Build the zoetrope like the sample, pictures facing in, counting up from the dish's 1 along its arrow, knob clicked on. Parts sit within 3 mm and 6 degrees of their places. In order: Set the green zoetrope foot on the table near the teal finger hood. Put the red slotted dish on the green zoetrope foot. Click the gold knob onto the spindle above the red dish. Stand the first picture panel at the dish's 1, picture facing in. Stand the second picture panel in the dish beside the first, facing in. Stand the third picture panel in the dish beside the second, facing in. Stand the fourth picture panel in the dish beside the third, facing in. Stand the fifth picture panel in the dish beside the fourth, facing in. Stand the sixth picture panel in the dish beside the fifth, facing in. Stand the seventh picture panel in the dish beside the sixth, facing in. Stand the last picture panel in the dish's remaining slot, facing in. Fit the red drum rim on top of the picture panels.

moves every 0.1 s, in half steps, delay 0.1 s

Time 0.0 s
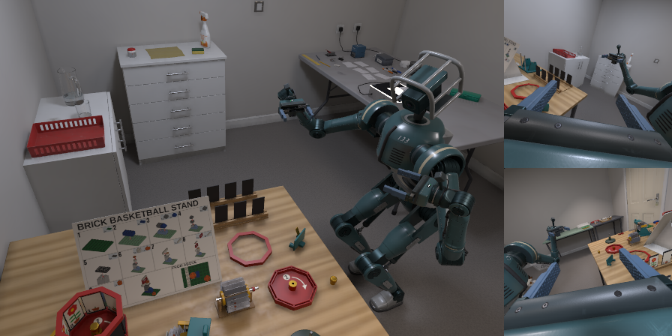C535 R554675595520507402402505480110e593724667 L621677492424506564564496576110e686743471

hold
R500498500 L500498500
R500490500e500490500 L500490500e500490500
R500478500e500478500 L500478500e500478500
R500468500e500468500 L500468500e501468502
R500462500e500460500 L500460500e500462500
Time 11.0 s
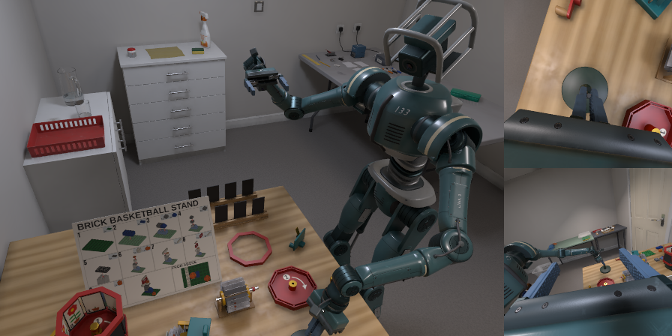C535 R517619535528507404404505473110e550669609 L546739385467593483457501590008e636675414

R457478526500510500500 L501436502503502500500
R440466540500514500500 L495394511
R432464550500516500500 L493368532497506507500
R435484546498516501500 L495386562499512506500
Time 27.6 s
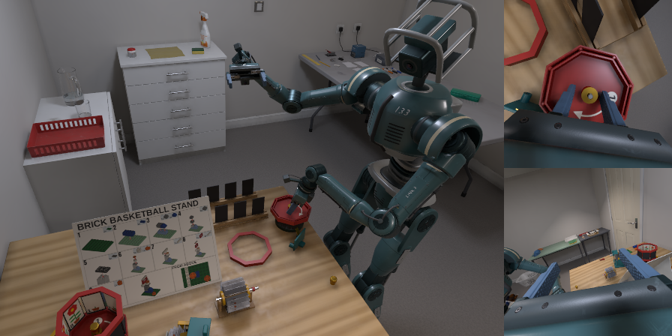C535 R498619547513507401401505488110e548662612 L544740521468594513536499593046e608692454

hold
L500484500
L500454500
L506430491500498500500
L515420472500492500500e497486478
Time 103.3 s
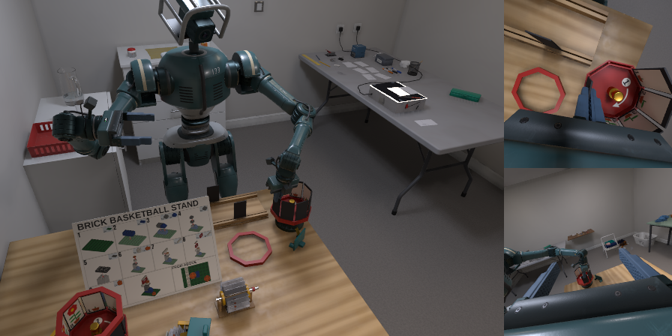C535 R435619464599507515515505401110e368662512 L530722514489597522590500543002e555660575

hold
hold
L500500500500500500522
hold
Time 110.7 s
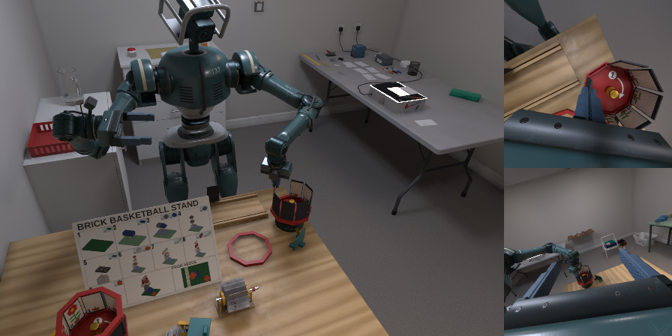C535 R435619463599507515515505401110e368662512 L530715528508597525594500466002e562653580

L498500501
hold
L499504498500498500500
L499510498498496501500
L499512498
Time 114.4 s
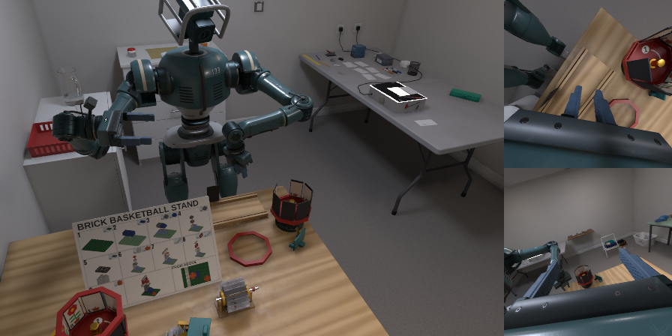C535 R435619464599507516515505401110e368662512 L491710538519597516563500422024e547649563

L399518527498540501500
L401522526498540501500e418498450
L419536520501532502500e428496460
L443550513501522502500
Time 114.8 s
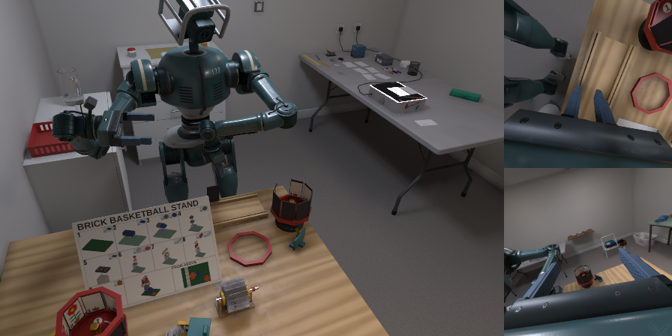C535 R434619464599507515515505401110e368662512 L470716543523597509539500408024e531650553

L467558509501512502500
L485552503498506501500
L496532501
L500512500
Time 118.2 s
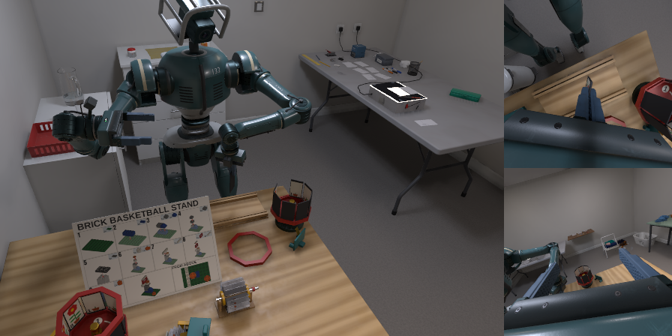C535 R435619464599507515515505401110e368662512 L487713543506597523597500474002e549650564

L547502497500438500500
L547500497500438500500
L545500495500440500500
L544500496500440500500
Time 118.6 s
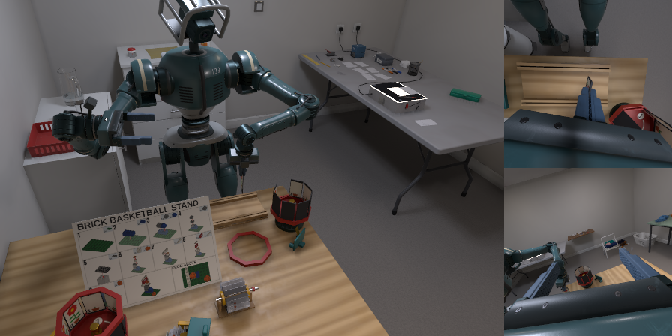C535 R435619464599507515515505401110e368662512 L498713542494597523597500525002e560650576

L544500496500440500500
L545500495500438500500
L547500494502438499500
L547500494502438499500
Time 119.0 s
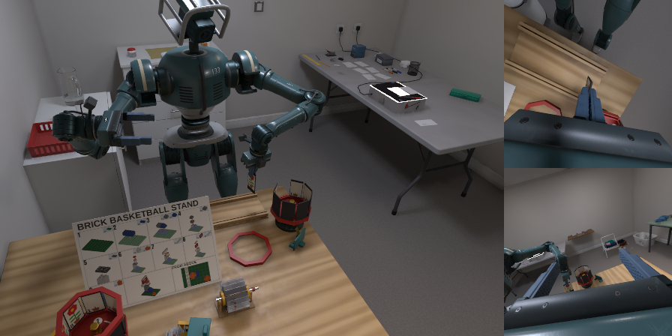C535 R435619464599507515515505401110e368662512 L508713541485597518576500565002e566650587

L547500494500440500500
L547500494500440500500
L547500494500440500500
L547500494502438499500
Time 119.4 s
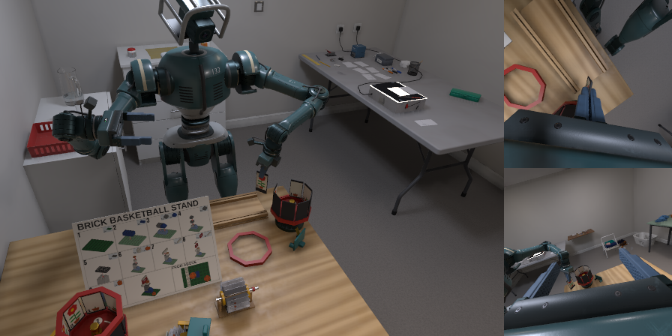C535 R435619464599507515515505401110e368662512 L517713540479597511545500589002e570649595

L547500494502438499500
L549500493499438498500
L549500493499438498500
L549500493500438500500
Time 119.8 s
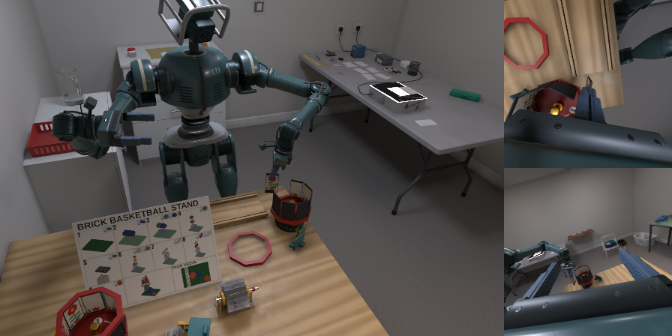C535 R435619464599507515515505401110e368662512 L527714539477597500500500600002e573648604

L549502493500440500500
L543508494500450500500
L531514495500464500500
L517510496500480500500
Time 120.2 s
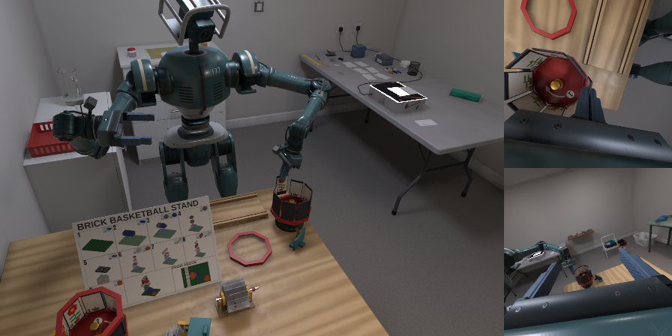C535 R435619464599507515515505401110e368662512 L537715537479597491459500591002e575647612

hold
L500500500
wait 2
L498506501
L498510501503500500500
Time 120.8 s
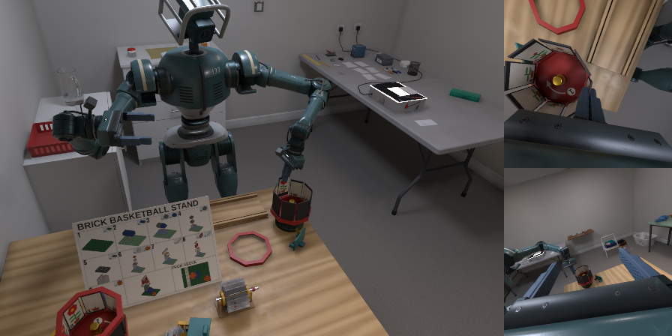C535 R435619464599507515515505401110e368662512 L538716537480597490456500590002e575648612

L498512501
L500510500
L500510500
L500512500
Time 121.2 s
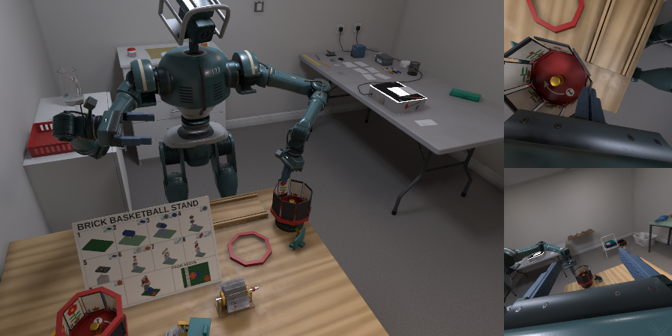C535 R435619464599507515515505401110e368662512 L538718537479597491456499590002e575648611

L500512500
L501514502
L500510500e500496497
L500510500
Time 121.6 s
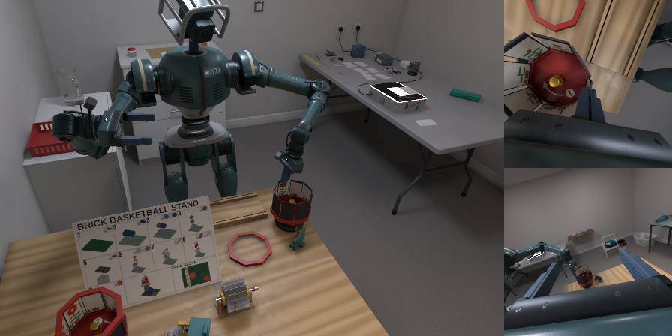C535 R435619464599507515515505401110e368662512 L538721537479597491456499590002e574649611

L500508500
hold
hold
hold
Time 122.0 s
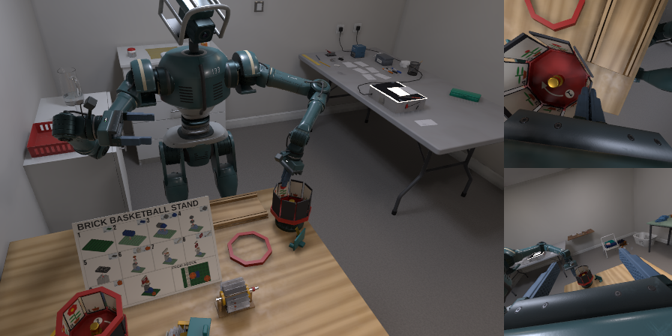C535 R435619464599507515515505401110e368662512 L538722537480597491456499590002e574649611

hold
hold
hold
hold
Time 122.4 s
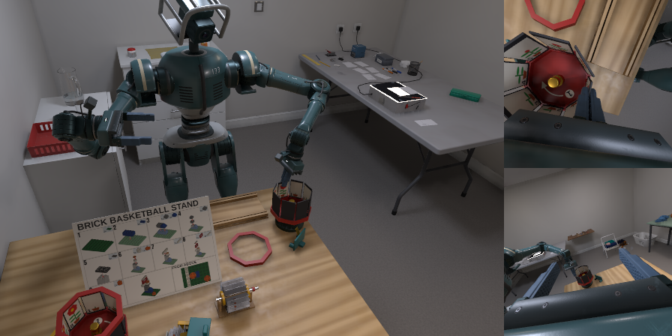C535 R435619464599507515515505401110e368662512 L538722537480597491456499590002e574649611

hold
hold
hold
hold
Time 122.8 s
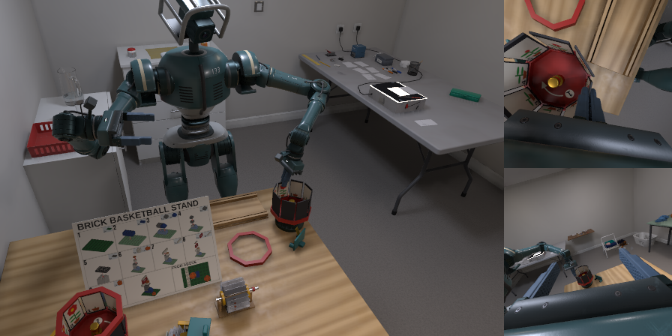C535 R435619464599507515515505401110e368662512 L538722537480597491456499590002e574649611

hold
L500502500500500500522
hold
L500500500
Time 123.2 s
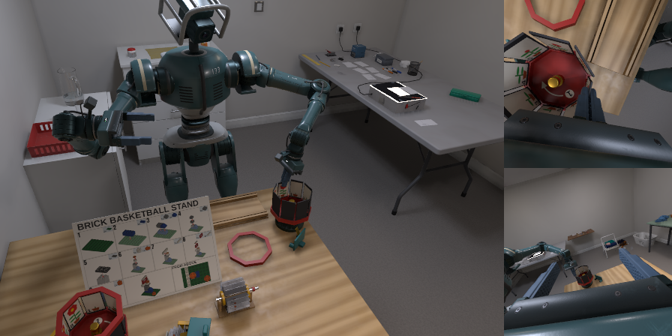C535 R435619464599507515515505401110e368662512 L538722537480597491456499590010e574649611

hold
hold
L500482500
L500454500500500500512
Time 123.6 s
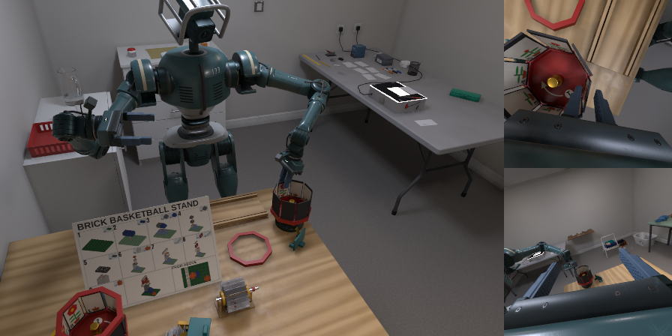C535 R435619464599507515515505401110e368662512 L538722537480597491456499590024e574649611

L491444494498488501500
L478454483500468503500
L466470473500450503500
L460488467498442504500
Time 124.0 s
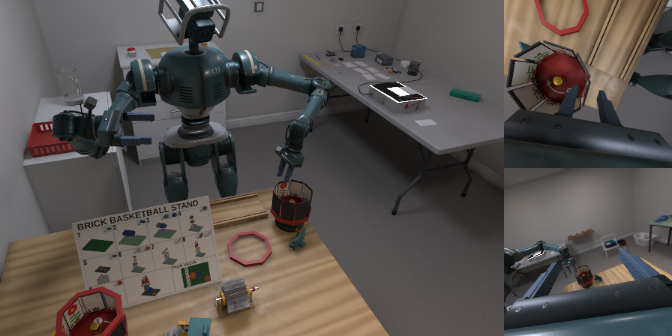C535 R435619464599507515515505401110e368662512 L535711535480597487442499582036e575646610

L459498466498438504500
L459500466498436504500
L460500467497436502500
L460500467497436502500
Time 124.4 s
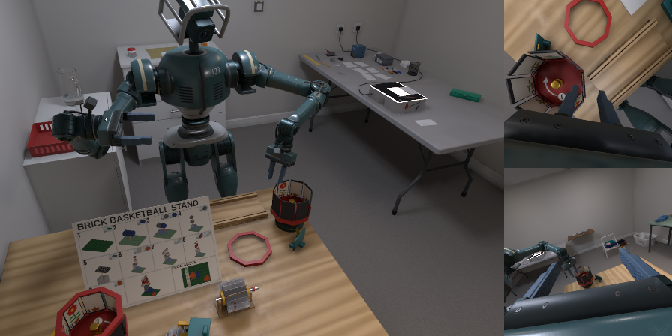C535 R435619464599507515515505401110e368662512 L527710528485597478415499553036e573648605

L460500467496436501500e483514451
L461500469496436501500e479512446
L461500469496436501500
L461500469496436501500
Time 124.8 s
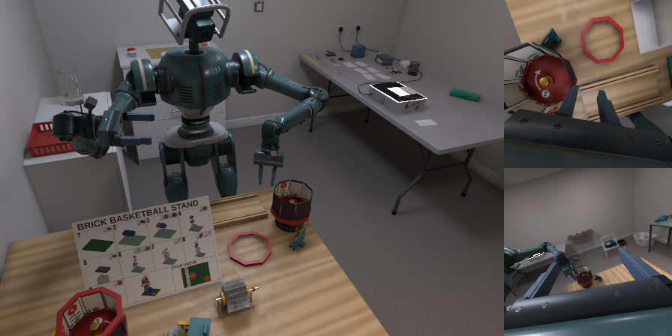C535 R435619464599507515515505401110e368662512 L518710522497596471400500509036e569652594

L462500470496436501500
L464502469496436501500
L465508468497436500500
L465514468499436498500
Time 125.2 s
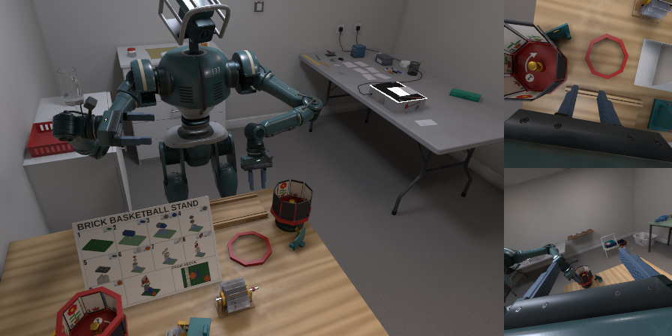C535 R435619464599507515515505401110e368662512 L510710515512594469407500464036e561657581

L470524467499436498500
L476538466498440497500
L485554469498450497500
L499564474499466498500
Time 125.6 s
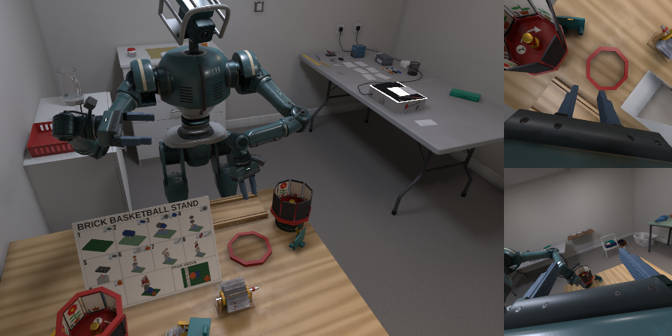C535 R435619464599507515515505401110e368662512 L503717507528593477436500423036e545665567

L512570479500482500500
L519570482498494501500
L523570484
L522572487
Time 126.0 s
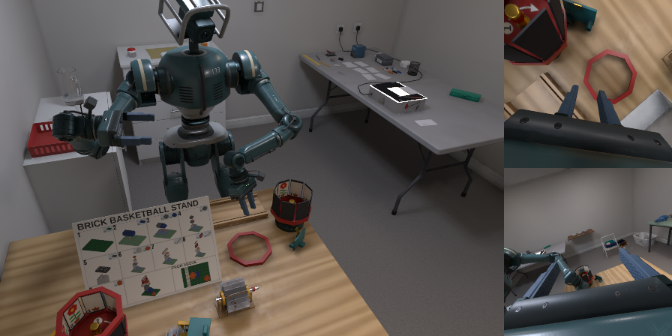C535 R435619464599507515515505401110e368662512 L506732503531593480446500416036e541670568

L521566485
L518558487
L513540491
hold
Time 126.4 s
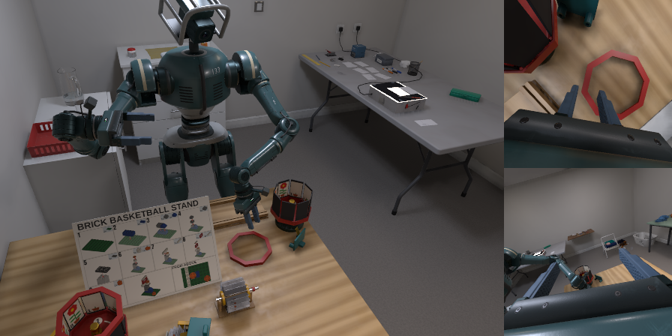C535 R435619464599507515515505401110e368662512 L511745500531593480446500416036e538675568

hold
L500498500
hold
L502504499
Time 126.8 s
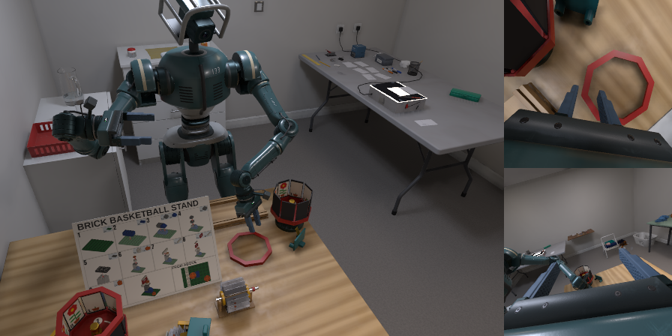C535 R435619464599507515515505401110e368662512 L511746500531593480446500416036e538675569

L512520496
L521538492500502500500
L522548489
L516542491
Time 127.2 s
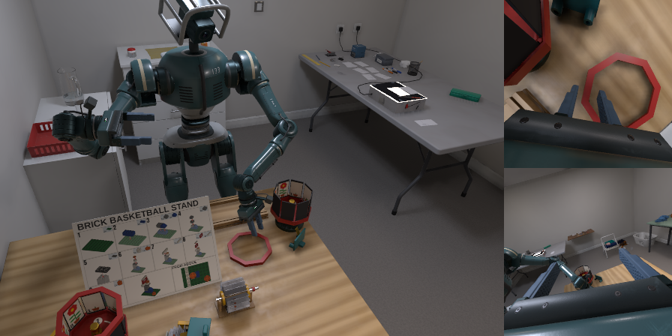C535 R435619464599507515515505401110e368662512 L514753498530593480445500417036e537677569

L509524496
hold
hold
L499502498500500500464
hold
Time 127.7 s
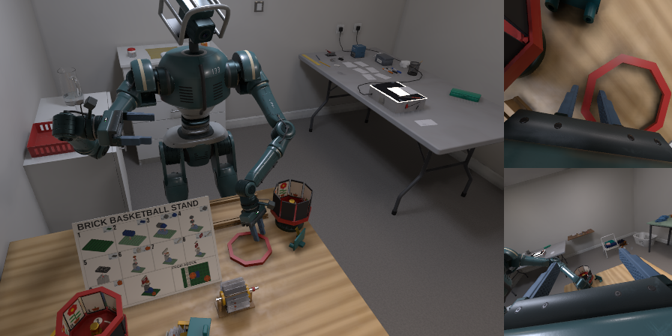C535 R435619464599507515515505401110e368662512 L516756498530593480445500417036e535677569

hold
hold
hold
hold
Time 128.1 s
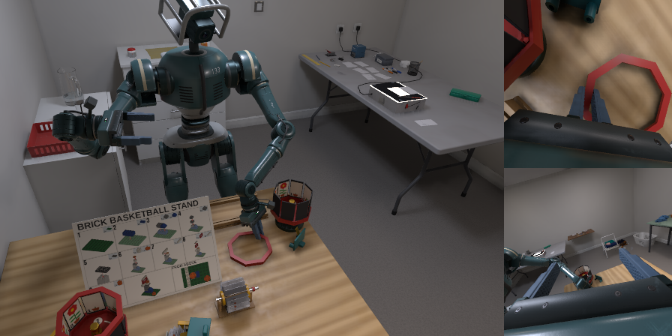C535 R435619464599507515515505401110e368662512 L516756498531593480445500417013e535677569

hold
hold
L500470500e515484497
L502438499e529470496
L502408499
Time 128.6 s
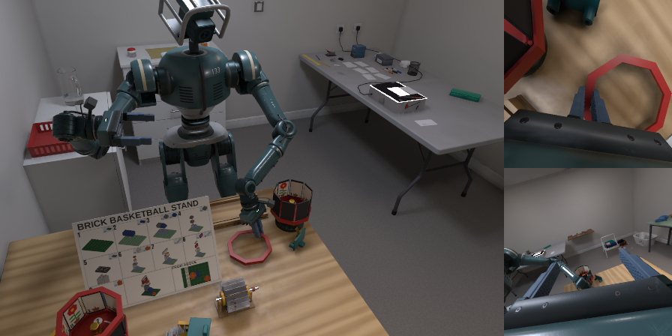C535 R435619463599507515515505401110e368662512 L516749497530593479445500417013e538674568

L501394502
L503386500
L507386503500502500500
L520394511500508500500
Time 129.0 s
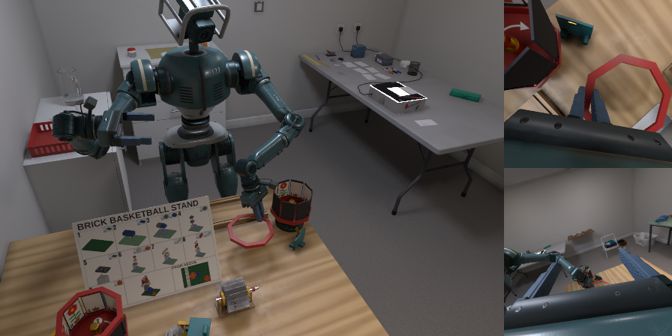C535 R435619464599507516515505401110e368662512 L516726498530593479444499417013e546665568

L536404523502512499500
L559428539500518500500
L577458551500524500500
L589482560500528500500
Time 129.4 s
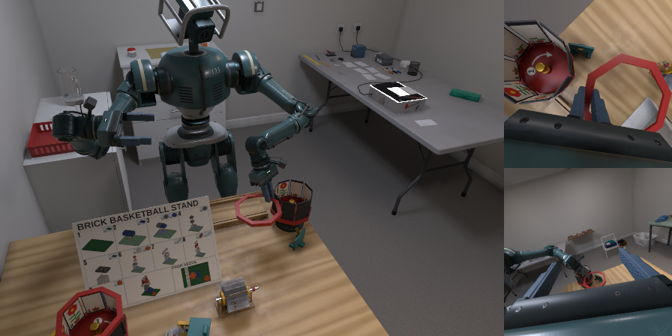C535 R435619463599507516515505401110e368662512 L527711505527593476434500425013e559657578

L590494559500528500500
L591500560500528500500e556474605
L589500560500530500500e548468606
L590500562500530500500e537468604
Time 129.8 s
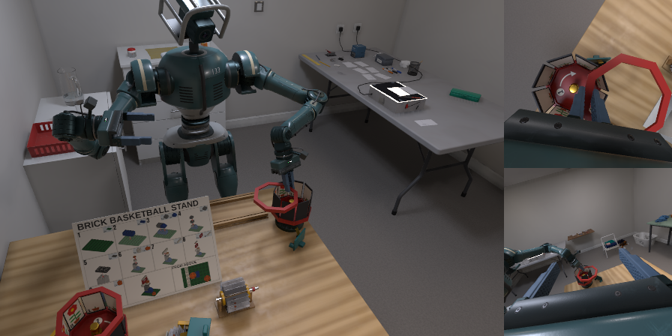C535 R435619464599507516515505401110e368662512 L547710518521593471420499441013e571652600

L587500558501528502500
L569504546501522502500
L549506531500516500500
L526506516
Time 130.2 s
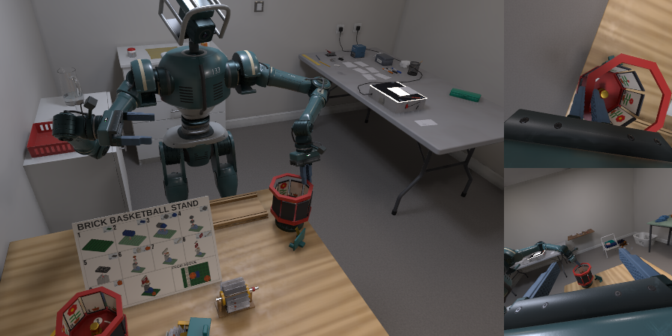C535 R435619464599507515515505401110e368662512 L562711528515594468411499455013e575647617

L509502506
hold
hold
L500502500
L500508500
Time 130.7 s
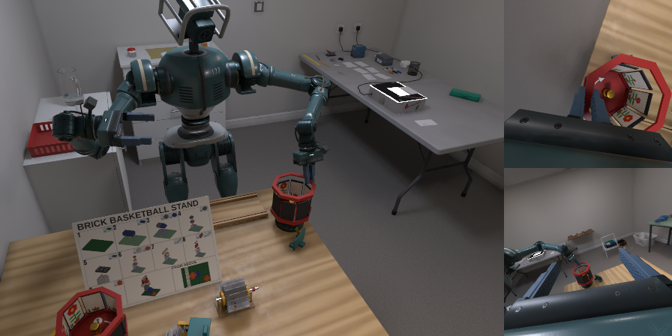C535 R435619464599507515515505401110e368662512 L563711529515594468410499456013e576647618

L498512501
L498512501
L500510503
L501512502
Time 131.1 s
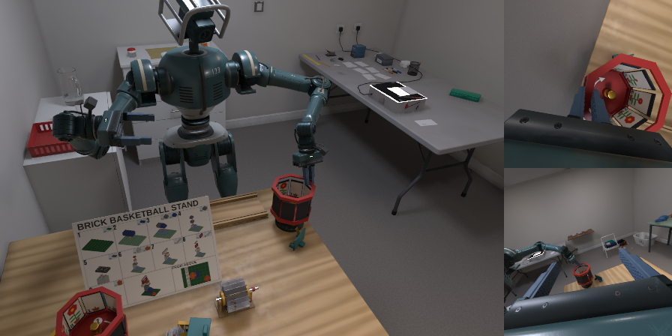C535 R435619464599507515515505401110e368662512 L563714529515594468410499456013e575648618

L501512502
L500510500
L500510500
L500510500
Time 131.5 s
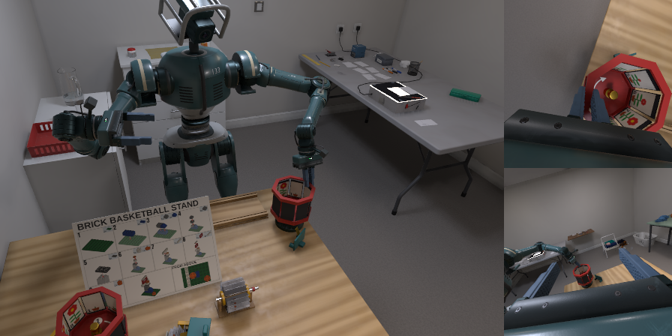C535 R435619464599507515515505401110e368662512 L563716530515594468410499456013e575648618

L498510501
L497508500
L499506498
L500502500
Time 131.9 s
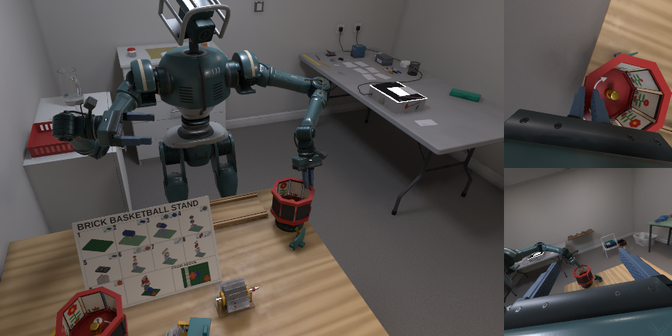C535 R435619464599507515515505401110e368662512 L563718529515594468410499456013e575649618

hold
hold
L500500500500500500519
hold
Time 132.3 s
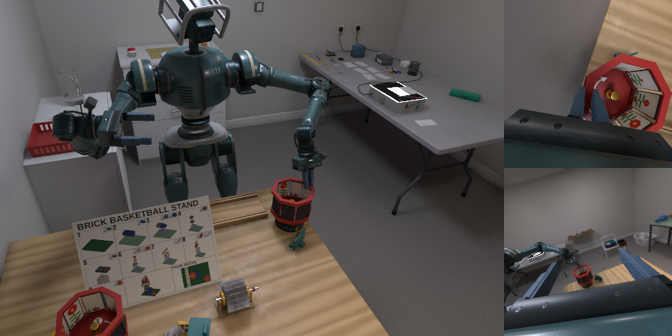C535 R435619464599507515515505401110e368662512 L563718530515594468410499456013e575649618

hold
hold
hold
L500484500
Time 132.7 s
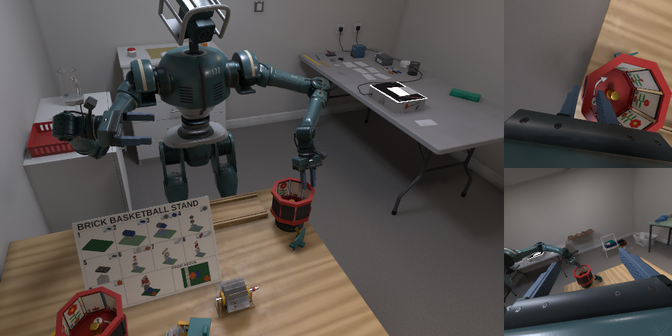C535 R435619464599507515515505401110e368662512 L563718530515594468410499456032e575649618

L500462500500500500528
L494438499
L488422496
L482414495
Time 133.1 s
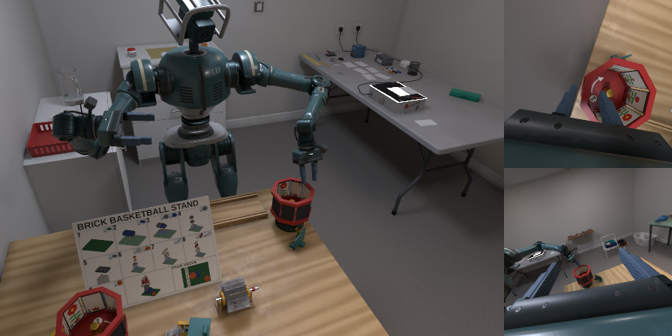C535 R435619464599507515515505401110e368662512 L562706529515594468410499456049e576646618

L478412493
L474414491e503472483
L474418491
L478428493
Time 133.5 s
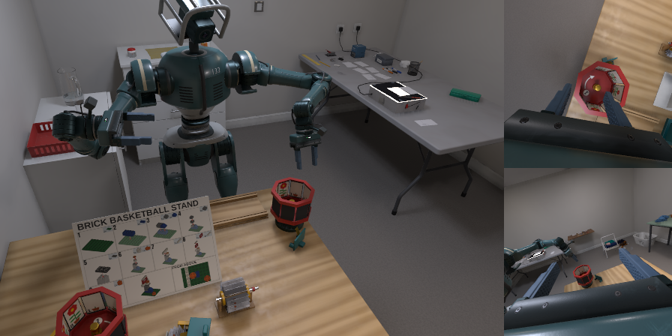C535 R435619464599507515515505401110e368662512 L557687527515594468411499455060e576641615

L482446495
L490468497
hold
hold
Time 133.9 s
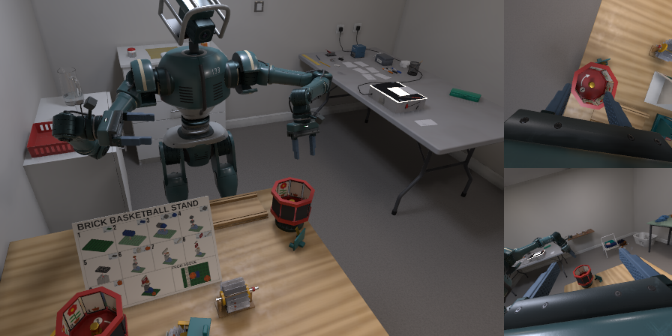C535 R435619464599507515515505401110e368662512 L554679527514594468411499455060e576639613

hold
hold
hold
hold
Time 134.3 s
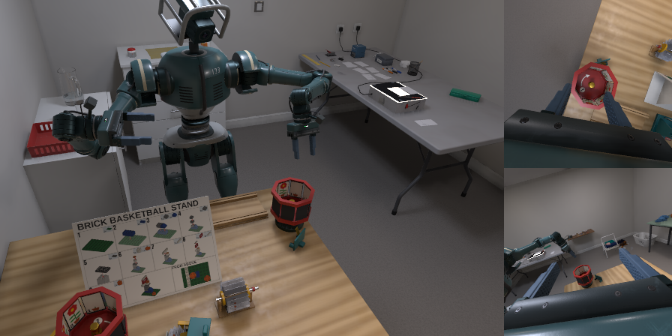C535 R435619464599507515515505401110e368662512 L554679527514594468411499455060e576639613

hold
hold
hold
hold
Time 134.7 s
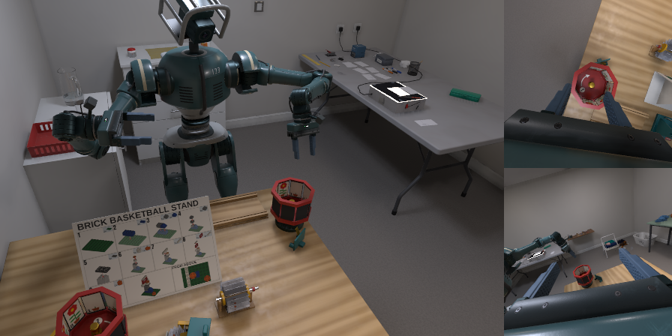C535 R435619464599507515515505401110e368662512 L554680527514594468411499455060e576639613

done
